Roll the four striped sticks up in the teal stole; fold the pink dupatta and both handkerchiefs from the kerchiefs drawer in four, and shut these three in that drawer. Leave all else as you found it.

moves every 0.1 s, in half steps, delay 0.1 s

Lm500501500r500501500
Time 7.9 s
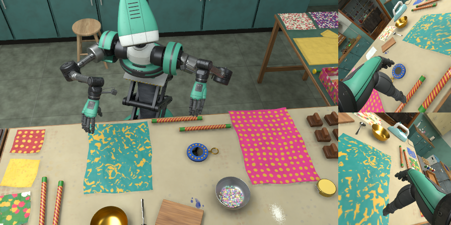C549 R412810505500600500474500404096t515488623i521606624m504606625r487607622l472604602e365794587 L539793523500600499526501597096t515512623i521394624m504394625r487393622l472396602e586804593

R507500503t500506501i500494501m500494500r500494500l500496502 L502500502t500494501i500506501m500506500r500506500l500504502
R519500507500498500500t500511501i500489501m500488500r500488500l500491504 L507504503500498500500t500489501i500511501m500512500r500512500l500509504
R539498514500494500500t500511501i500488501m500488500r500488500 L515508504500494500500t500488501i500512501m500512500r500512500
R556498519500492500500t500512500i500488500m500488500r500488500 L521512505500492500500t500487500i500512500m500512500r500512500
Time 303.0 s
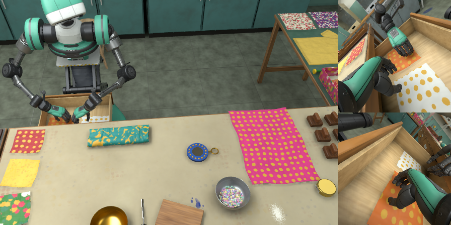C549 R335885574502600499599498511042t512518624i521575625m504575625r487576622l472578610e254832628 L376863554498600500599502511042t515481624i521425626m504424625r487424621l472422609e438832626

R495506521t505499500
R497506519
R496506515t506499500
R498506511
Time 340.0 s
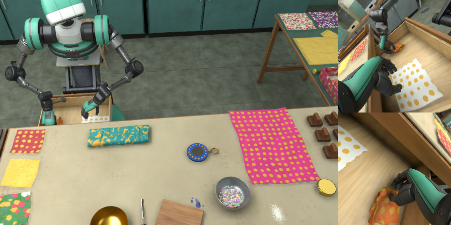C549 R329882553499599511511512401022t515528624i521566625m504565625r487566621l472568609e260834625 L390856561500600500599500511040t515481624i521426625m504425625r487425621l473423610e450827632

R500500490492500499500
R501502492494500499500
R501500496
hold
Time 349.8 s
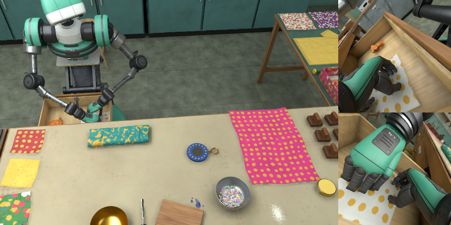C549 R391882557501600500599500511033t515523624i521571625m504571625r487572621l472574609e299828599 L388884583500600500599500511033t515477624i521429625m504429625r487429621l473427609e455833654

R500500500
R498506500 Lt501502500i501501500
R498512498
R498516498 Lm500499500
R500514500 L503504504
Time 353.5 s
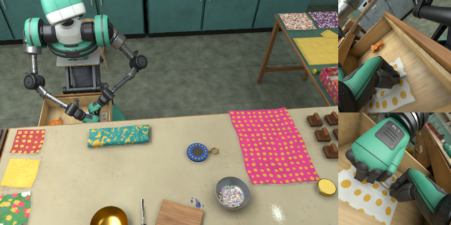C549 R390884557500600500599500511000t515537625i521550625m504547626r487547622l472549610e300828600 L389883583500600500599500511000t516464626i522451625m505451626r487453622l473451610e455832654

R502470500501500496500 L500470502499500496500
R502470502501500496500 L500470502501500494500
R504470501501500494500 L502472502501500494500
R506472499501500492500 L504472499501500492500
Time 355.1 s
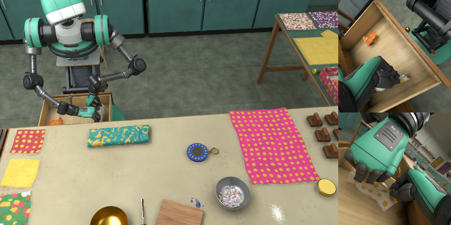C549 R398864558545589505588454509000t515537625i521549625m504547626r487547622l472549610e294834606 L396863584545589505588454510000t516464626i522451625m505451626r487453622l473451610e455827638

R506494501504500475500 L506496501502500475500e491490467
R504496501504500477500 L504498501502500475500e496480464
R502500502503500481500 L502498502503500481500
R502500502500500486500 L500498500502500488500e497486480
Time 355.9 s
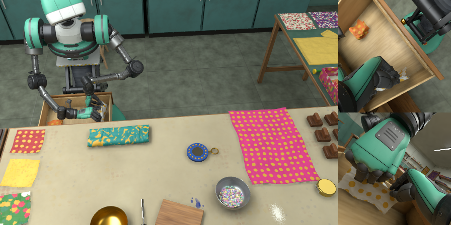C549 R400863558564577506576436508000t515537625i521549625m504547626r487547622l472549610e297839612 L398862585564577508576436509000t516464626i522451625m505451626r487453622l473451610e452823628

hold
hold
L500500500
hold
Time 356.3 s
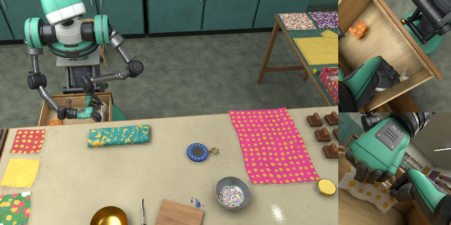C549 R400863558564577506576436508000t515537625i521549625m504547626r487547622l472549610e297839612 L398862585564577508576436509000t516464626i522451625m505451626r487453622l473451610e452823628

hold
hold
hold
R498504498502500498500 L498504500500500498500
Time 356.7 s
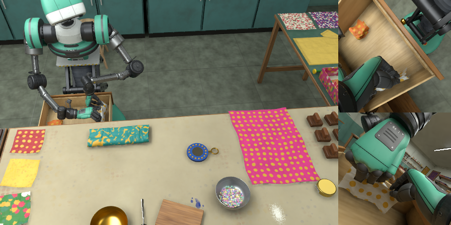C549 R400863558564577506576436508000t515537625i521549625m504547626r487547622l472549610e297839612 L398862585564577508576436509000t516464626i522451625m505451626r487453622l473451610e452823628

R496508499 L494510501e501492492
R492514499502500498500 L490514500500500498500e500490486
R490520500499500496500 L490518500501500496500e496494486
R486522498 L488522498
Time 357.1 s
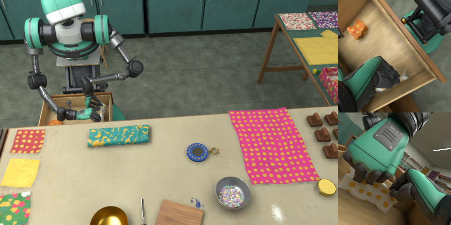C549 R399865558565575507575434508000t515537625i521549625m504547626r487547622l472549610e297839613 L397864585565576508575434509000t516464626i522451625m505451626r487453622l473451610e452822627

R486520498500500498500 L486522498500500498500
R484522499 L484522501
R484522499 L482520499
R481520497 L482520499
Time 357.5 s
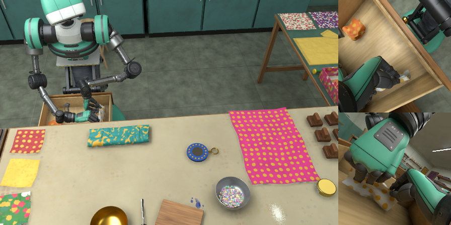C549 R396870558566575507574433508000t515537625i521549625m504547626r487547622l472549610e297840614 L393869584566574508574433508000t516464626i522451625m505451626r487453622l473451610e449823625

R481518497 L482518499500500502500
R479516497500498502500 L480516499499500504500
R479516497499500504500 L479516497499500504500
R479516497499500506500 L479516497499500504500
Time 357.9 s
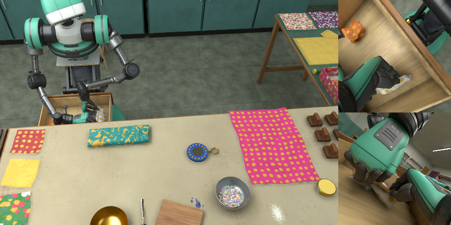C549 R391874557566575507575434508000t515537625i521549625m504547626r487547622l472549610e295841615 L389873584565576508575435509000t516464626i522451625m505451626r487453622l473451610e446825624

R479516497499500506500e483496495 L478514500499500506500
R479514497499500508500 L480514499499500508500
R477512496499500508500 L477514498499500508500
R477510496499500508500 L477512498499500508500
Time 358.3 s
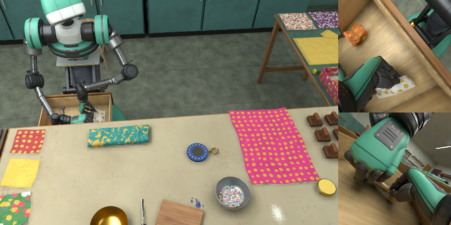C549 R387877557561579507578438509000t515537625i521549625m504547626r487547622l472549610e292840614 L384877583561579507578438509000t516464626i522451625m505451626r487453622l473451610e444827624

R477510498500500510500 L478510500498500511500
R479510497498500512500 L478510500498500512500
R477510498498500514500 L477510498498500514500
R477510498498500514500 L477510498499500516500
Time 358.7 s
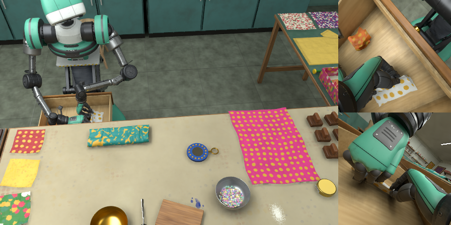C549 R381880556555584506583445509000t515537625i521549625m504547626r487547622l472549610e288839614 L379879583555583507583445509000t516464626i522451625m505451626r487453622l473451610e442828625

R477508498499500516500 L477508498499500516500
R477508498499500516500 L477506498497500517500
R475506498497500517500 L477506498497500517500
R475506496497500517500 L478506500498500514500
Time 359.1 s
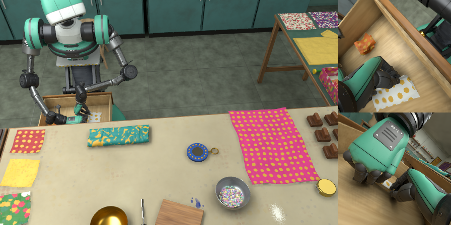C549 R376882556544590505589455509000t515537625i521549625m504547626r487547622l472549610e285838613 L374881582544590505589456510000t516464626i522451625m505451626r487453622l473451610e442830627

R479502495498500514500 L480504499498500514500
R484502499500500510500 L484502499498500512500
R490502500499500508500 L490502500499500508500
L494500501499500504500
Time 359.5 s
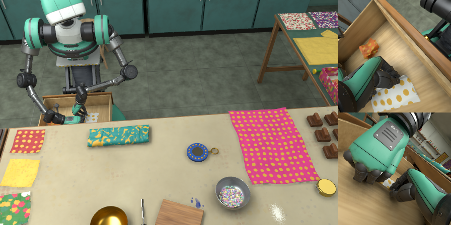C549 R372883555536593504593464510000t515538625i521549625m504547626r487547622l472549610e281836612 L369882581535593504593464510000t516464626i522451625m505451626r487453622l473451610e442831629

hold
hold
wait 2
R498498500500500502500t501511497i499494498m500499499r500502500l500501500 L500500500500500502500t500486495i499506498m500502498r500498500l499498500
Rt501503498i500502500m500507500r500508501l499509501 L498500500501500504500t500495497i499495501m499495499r500492500l499493500
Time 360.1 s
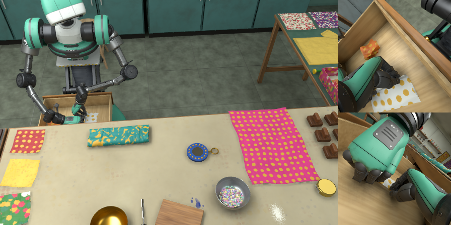C549 R371883555534594504593466510000t515538625i522549625m504547626r487547622l472549610e281836611 L369882581534594504593466510000t516464626i522451625m505451626r487453622l473451610e442831629

R496498499499498504500t500494499i500512501m500510498r499514500l499515500 L496498501501500504500t500505499i499488501m499487500r499485500l499486501
R496498499499498506500t500491499i499514500m501514500r500514500l500515500 L496498501499500506500t500508499i499489499m500485500r500483501l500485500
R496498499499500508500t500490500i499514499m500513500r501510500l501508499 L494498499499500508500t500510500i500487499r501489500
R494500501500500510500t500495500i500508499m500508501r501506500l501505499 L494498499499500508500t500505500i500492500l501494499
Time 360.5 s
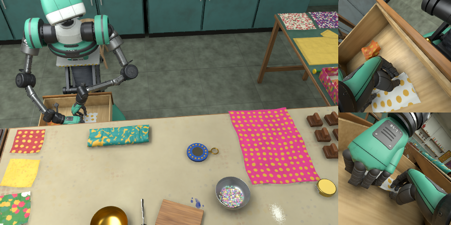C549 R370883555531595504595469511014t515531624i521560626m504560625r487561622l472564610e280835610 L368882581530595504595470510014t515468625i521441625m504437625r487436622l472436610e442832630

R492500501498500511500i500503500 L494500499498500511500
R492500499498500511500 L494500499498500512500i500499500
R492498499498500512500 L492498499498500512500
R492498499498500512500 L492500499498498512500
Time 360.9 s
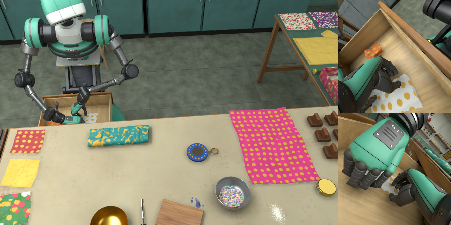C549 R368883555523597502597477511022t515528624i521566625m504565625r488566622l472567609e279834609 L366882581522597503597477510022t515472625i521435626m504435625r488434622l473432609e443832632

R490500500498500512500 L490500500500500512500
R486500498500500512500 L486500498500500512500
R484500499500500510500 L484500499498500511500
R482500499498500511500 L482500499498500511500
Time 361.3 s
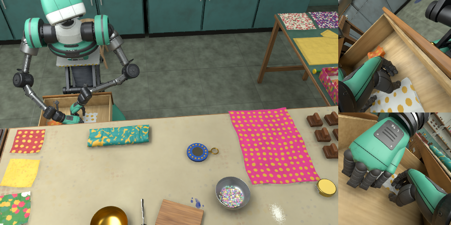C549 R365883554514599502598486511022t515528624i521566625m504565625r488566622l472568609e278832608 L363882581514599502598486511022t515472625i521435625m504435625r488434622l473432609e444833634

R482500499499500508500 L482500499499500508500
R486500498499500506500 L486500498499500506500
R489500498499500504500 L489500498499500504500
R492500499501500504500 L492500499
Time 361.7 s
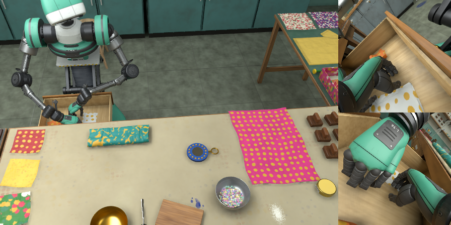C549 R362883554508600500599492511022t515528624i521566625m504565625r488566622l472568609e277831607 L359883580508600501599492511022t515472625i521435625m504435625r488434622l473432609e443834634

R496500501500500502500 L496500501500500502500
hold
hold
hold
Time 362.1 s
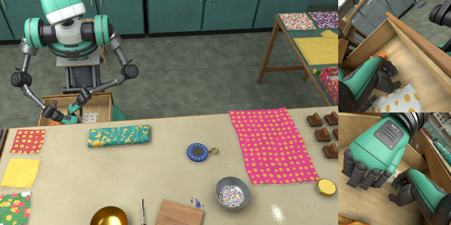C549 R361883554507600501599493511022t515528624i521566625m504565625r488566622l472568609e276831607 L359883580507600501599493511022t515472625i521435625m504435625r488434622l473432609e442834634

R498488500t500495500i500505500m500506500r500506500l500506500 L502488500t500505500i500495500m500495500r500495500l500495500
R496474501 L504476501498500502500t500509500i500491500m500491500r500491500l500491500
R492458499 L508460501499500506500
R486448498 L514450502499498506500
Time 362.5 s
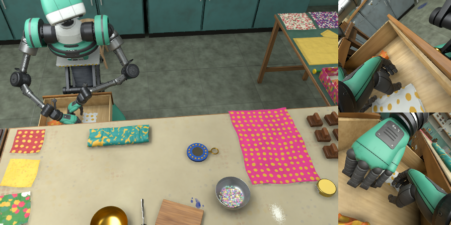C549 R360880554507600500599493511031t515524624i521570625m504570625r487571622l472573609e275830607 L359879581506600501599494511035t515478625i521428625m504428625r488428622l472426609e443834634

R479440497500502500500 L522454500499488506500
R473440498500504500500 L526464500501476506500
R468444501502508500500e462478500 L524476498501470504500
R462446502502514500500 L522484499500470502500
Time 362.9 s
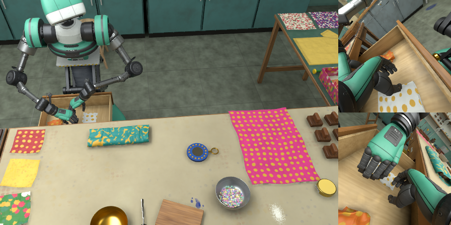C549 R355867553507600500599493509032t515523624i521570626m504571625r487572622l472573609e270827606 L364870580501600501597499523040t515480625i521426625m504426625r488425622l472423609e449832637

R458448503500518500500 L520490497500470500500
R458450503500518500500 L516492497498470500500
R456452503500520502500 L515496496498470500500
R454454503502524502500 L515498496500472500500
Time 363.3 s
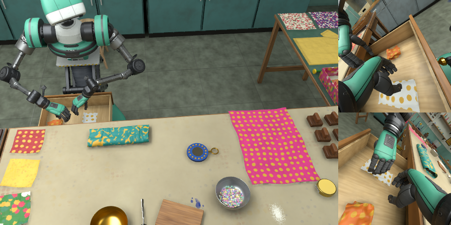C549 R346856554507600499600493496032t515523624i521570626m504571625r487572622l472573609e260823609 L368868580500600500590500544040t515480625i521426625m504426625r488425622l472423609e453831643

R454454505502526502500 L514500496500472500500
R454456505503528504500 L511500494500470500500
R457462507501530504500 L511500492500470500500
R460466506501530504500 L511500492500470498500
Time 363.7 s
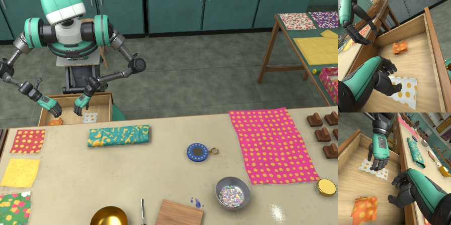C549 R336846555505600499597495475032t515523624i521570626m504571625r487572622l472573609e251818613 L371868578499600500578500563040t515480625i521426625m504426625r488425622l472423609e453832647

R464468506503530506500 L511498492500470498500
R466472505503530506500 L511498492500470500500
R466474505503530504500 L509500493500470500500
R468476505503530504500 L507500493500470500500
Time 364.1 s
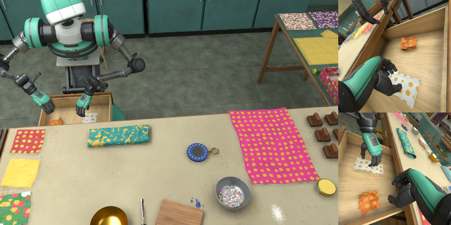C549 R328840557502600499589498454032t515523624i521570626m504571625r487572622l472573609e244813617 L373868576499600500561500579040t515480625i521426625m504426625r488425622l472423609e452834650

R470476501501530504500 L507500491500470500500
R471478498500530502500 L508500489500470498500
R473478498500530502500 L508500489500472498500
R475480498500530502500 L506502489500472500500
